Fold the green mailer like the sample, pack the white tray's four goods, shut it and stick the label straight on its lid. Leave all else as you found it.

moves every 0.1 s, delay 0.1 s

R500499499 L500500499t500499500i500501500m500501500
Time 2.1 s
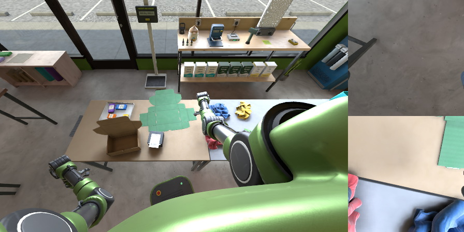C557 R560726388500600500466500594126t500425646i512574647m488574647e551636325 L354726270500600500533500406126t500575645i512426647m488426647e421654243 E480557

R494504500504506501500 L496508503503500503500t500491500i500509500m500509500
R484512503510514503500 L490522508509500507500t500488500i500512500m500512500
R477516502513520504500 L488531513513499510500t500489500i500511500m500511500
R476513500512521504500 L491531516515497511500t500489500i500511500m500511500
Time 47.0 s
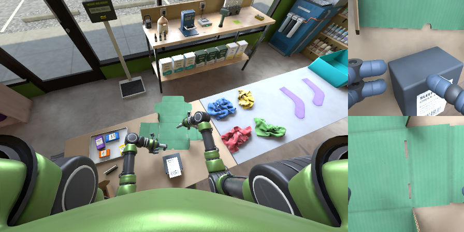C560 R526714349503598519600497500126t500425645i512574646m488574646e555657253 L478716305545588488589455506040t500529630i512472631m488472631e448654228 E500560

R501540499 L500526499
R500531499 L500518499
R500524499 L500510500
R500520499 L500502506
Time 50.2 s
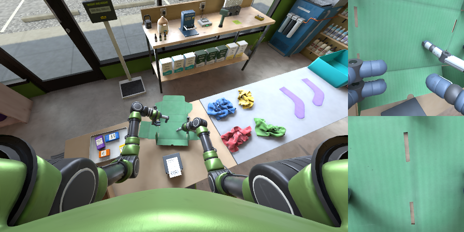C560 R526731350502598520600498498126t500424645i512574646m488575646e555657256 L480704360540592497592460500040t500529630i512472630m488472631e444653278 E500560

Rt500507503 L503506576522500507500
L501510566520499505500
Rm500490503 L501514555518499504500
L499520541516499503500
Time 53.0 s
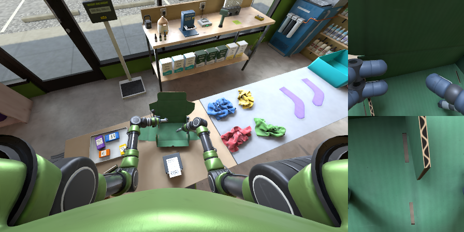C560 R526731350502598519600498501126t500424645i512574646m488575646e555657256 L478711365545569556589465471039t500529630i512472630m488475629e445657255 E500560

Lm500498501
Rm500484505 Lm500498502
Rt500512504 Lm500497502
Rt500513504
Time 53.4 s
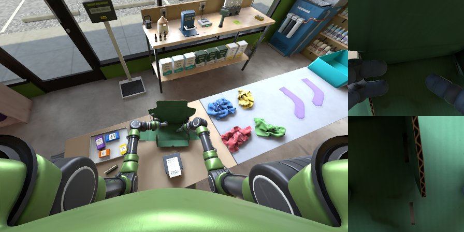C560 R526731350502598519600498501126t500424645i512574646m488575646e555657256 L478712361545569556589465471039t500529630i512472630m488474630e445657253 E500560

Lm500497502
Lm500496502
R502504498t500513501i500491500m500486501
R502492498t500514501i500488500
R502476495500503505500t500514501i500488500 Lm500496501
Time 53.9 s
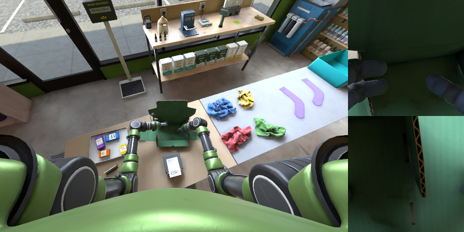C560 R526731350502598519600498501126t500425645i512572647m488574646e555657256 L478712361545569556589465471039t500529630i512472630m488474630e445657252 E500560

R500457490500503516500t500513500i500489499m500487500
R499443484500504528500t500512500i500489500m500489500 Lm500495502
R498438480499504536500t500511500i500488500m500489500 Lm500494502
R497439479499504539500t500512500i500488500m500489500
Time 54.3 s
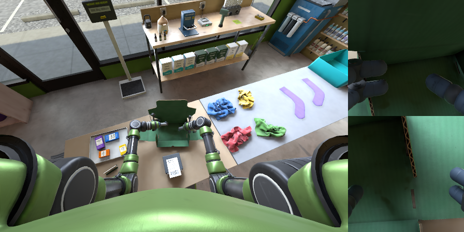C560 R525718346485597519599516497094t500444645i512555647m488555647e555657248 L478712361545570556589465472039t500529630i512472630m488474630e445657251 E500560

R496442480498504540500t500505500i500496500m500497500
R495450481498503538500t500516499i500488500m500488500 Lm500495502
R495460483498503536500t500503500i500497500m500496500
R496472483499503533500t500510500i500491500m500492500
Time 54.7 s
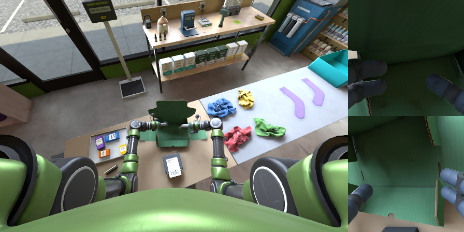C560 R523700340447583519584554493071t500457645i512544647m488546647e554657243 L478712361545570556589465472040t500529630i512472630m488472630e445657252 E500560

R498483483499502531500t500496500i500502500m500501500 Lm500495503
R500495481499502529500i500502500m500501500
R502506480499501527500
R503513484499501522500
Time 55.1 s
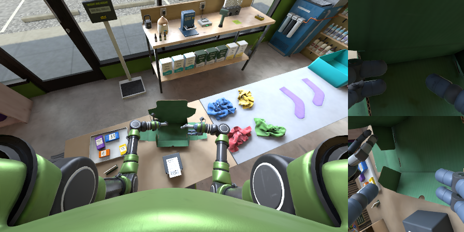C560 R522695335423561519560579490070t500456645i512543647m488544647e553656241 L478712361545570556589465472040t500529630i512472630m488472631e445657252 E500560

R502517491 L500503500
R501515501500501506500 Lm500496502
R500509511
R499504519
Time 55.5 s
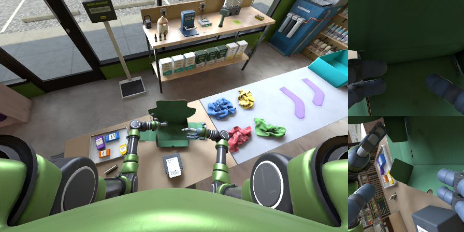C560 R522699332415549520547587489072t500455645i512544647m488544647e553657243 L478712361545570556589465472040t500529630i512472630m488472631e445657252 E500560

R499502523500500500500
R499504524
R500506525
R500508524m500504499 Lm500497501
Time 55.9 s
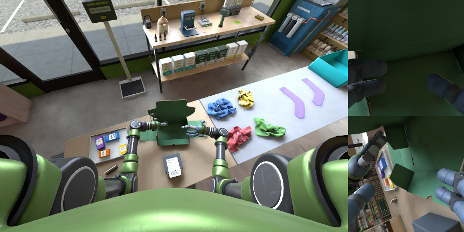C560 R522700339415548520547588489070t500455645i512544647m488540647e556657250 L478712361545570556589465472041t500529630i512472630m488471632e445657252 E500560

R500511524m500507499 Lm500498501
R499514522m500510500
R499517520m500512500 Lm500499500
R498519516i500502500m500510500
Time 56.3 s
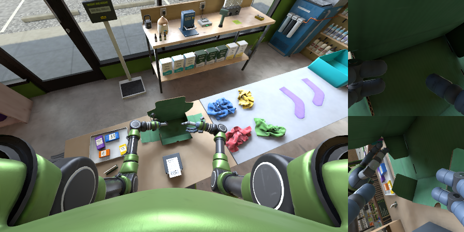C560 R522702346415548520547587489069t500455645i512543647m488540646e557657257 L478712361545570556589465472041t500529630i512472630m488471632e445657252 E500560

R496519512m500506500
R495516507i500503500m500503500
R496510503m500501500
Ri500503500m500499500
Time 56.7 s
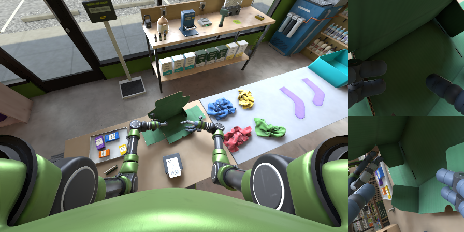C560 R521709351415548520547588489074t500455645i512543647m488549646e559656264 L478712361545570556589465472040t500529630i512472630m488472631e445657251 E500560

Rm500498500
Ri500503500m500497500
Rm500496500 Lm500499500
R500498500m500496500
R500489502m500496500
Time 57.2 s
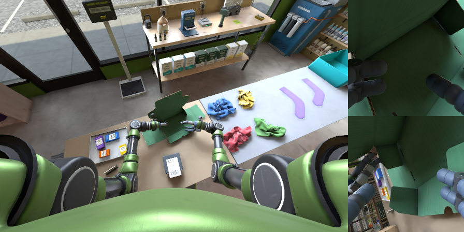C560 R521709351415548520547588489073t500455645i512543647m488547646e559656264 L478712361545569556589465472040t500529630i512472630m488472631e445657251 E500560

R501478505i500504499
R501466507
R501460508i500499500 Lm500498501
R501462508m500500501
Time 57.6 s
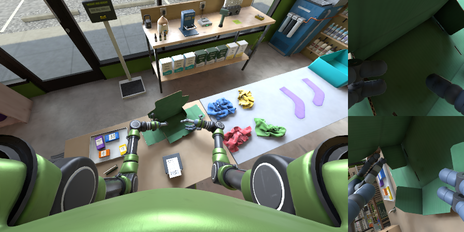C560 R521703352415549520547587489073t500455645i512547646m488544646e558656262 L478712361545569556589465472040t500529630i512472630m488472630e445657251 E500560

R501470508501499498500
R502482510502497491500
R502492513504494483500
R502499517505492476500m500500499 Lm500498501
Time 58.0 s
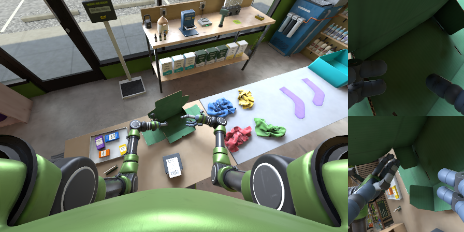C560 R522694355417552519552585490072t500455645i512545646m488544647e558656263 L478712361545569556589465471040t500529630i512472630m488472630e445657251 E500560

R502502519506490471500
R502504519506489469500
R503505520506489469500 Lm500498502
R504508519506488469500
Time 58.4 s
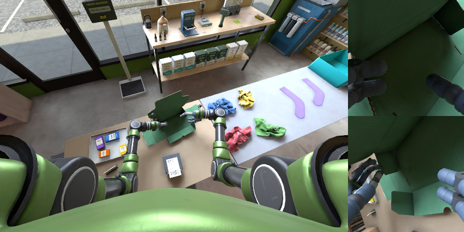C560 R522695361435574515575566502072t500455645i512545646m488544646e558654270 L478712361545569556589465472040t500529630i512472630m488472630e445657251 E500560

R505510520506488469500
R507514520506488468500
R509519521506489468500
R512526521506489469500
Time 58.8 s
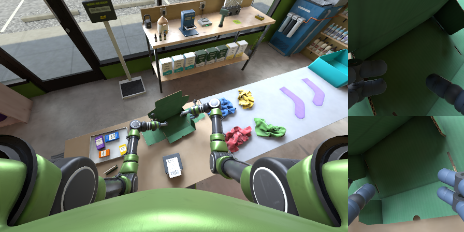C560 R525700368462591513592536517072t500455645i512545646m488544646e557652278 L478712361545569556589465472040t500529630i512472630m488472631e445657251 E500560

R514532521506490470500 Lm500498501
R514535518505491474500
R512533515504493478500 Lm500498500
R508522509
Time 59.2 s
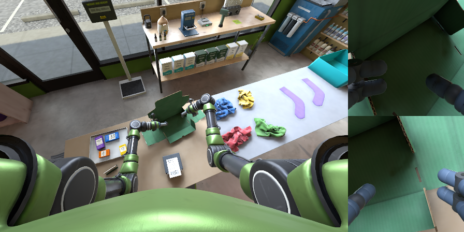C560 R530710374490598516596505528072t500455645i512545646m488544646e554650285 L478712361545570556589465472040t500529630i512472630m488473631e445657251 E500560

hold
R502503501501499497500
hold
R500500499
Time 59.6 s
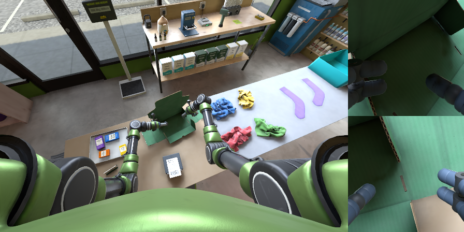C560 R532714376499598517595496531072t500455645i512545646m488544646e553649286 L478712360545569556589465472040t500529630i512472630m488472630e445657251 E500560

hold
R499505499 Lm500498501
R499514499
R499523499
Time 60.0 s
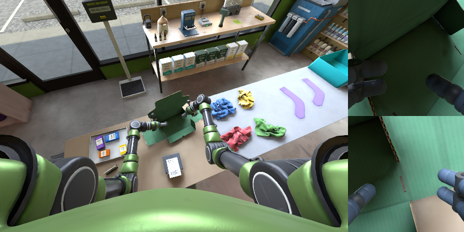C560 R532715376499598518595495531072t500455645i512545646m488544646e553649286 L478712360545569556589465472040t500529630i512472630m488472630e445657251 E500560

R499528498
R498528498
R498525498500501500500
R499521499
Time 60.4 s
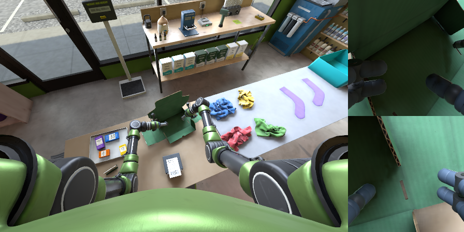C560 R531725376499598517595495531072t500455645i512545646m488544646e553648288 L478712360545569556589465472040t500529630i512472630m488472630e445657251 E500560

R500517499
R500515499
R500514499
R500511498
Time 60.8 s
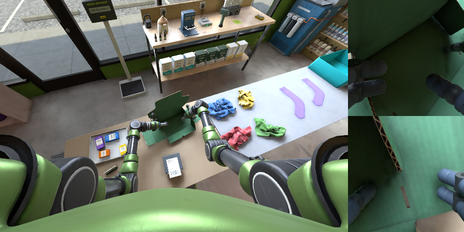C560 R531729376499598517595496530072t500455645i512545646m488544646e553648289 L478712361545569556589465472040t500529630i512472630m488472631e445657251 E500560

R501510496500501500500
R502509492500503499500t500499501
R502509487500505498500 Lm500499501
R503509480500507498500m500500501
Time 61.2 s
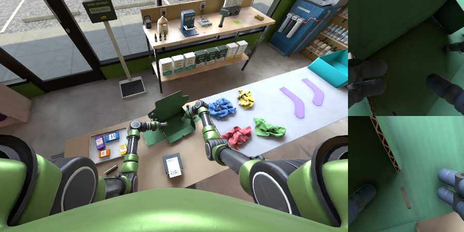C560 R531730376498598518596497528072t500455645i512545646m488544646e553648289 L478712361545569556589465471040t500529630i512472630m488472631e445657252 E500560

R503509473499509498500
R503508468499511498500
R502509464499512498500t500498501
R501509462499513498500
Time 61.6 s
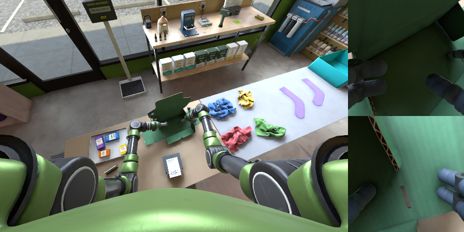C560 R532730369500598518598497517072t500455645i512545646m488544646e554652279 L478712361545569556589465472040t500529630i512472630m488473631e445657252 E500560

R499509460499514498500
R498509460499514498500t500498501 Lm500497501
R497509460499514498500
R496509461499514498500
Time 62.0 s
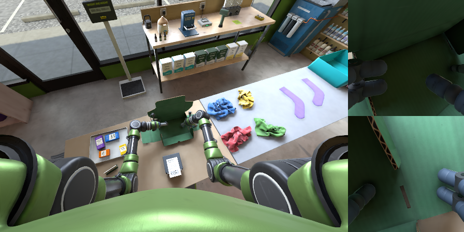C560 R531730358502598518600497502072t500455645i512545646m488543647e554656265 L478712361545570556589465472040t500529630i512472630m488473631e445657252 E500560

R495509463499513498500
R495509467499511498500t500499501m500502500
R496509471499509498500m500502501 Lm500496502
R496509476499507498500
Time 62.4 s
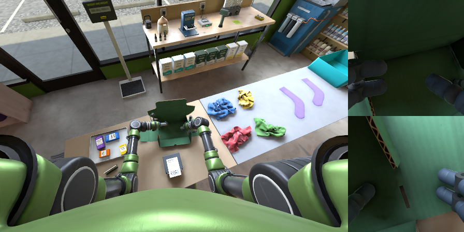C560 R529730349505598518599497488073t500454646i512545646m488543646e555657254 L478712361545570556589465472040t500529630i512472630m488473630e445657252 E500560

R497509482498505498500
R498509486498503498500m500503501
hold
Rm500503500
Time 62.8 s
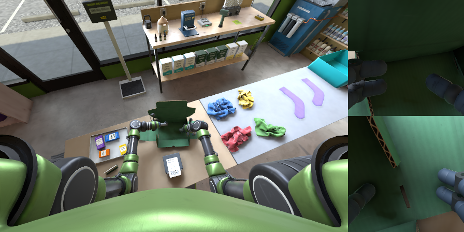C560 R528730346506598517598497482072t500455646i512545646m488543647e555657250 L478712361545570556589465472040t500529630i512472630m488473631e445657252 E500560

hold
Lm500495501
Rm500503500
R501507495m500504500
R501498495 L500504500m500496502
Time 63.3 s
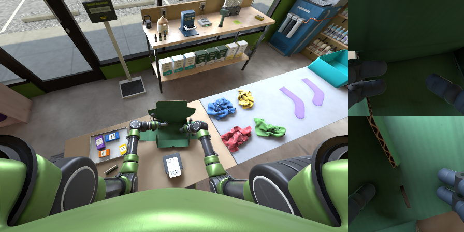C560 R528730346506598517598498482072t500455646i512545646m488544647e555657250 L478712361545570556589465472040t500529630i512472630m488472630e445657252 E500560

R501487494 L500505500
R502476491499499502500m500501500 L500507500
R502466488500499509500t500501499m500498500 L500507500
R503460478500500519500
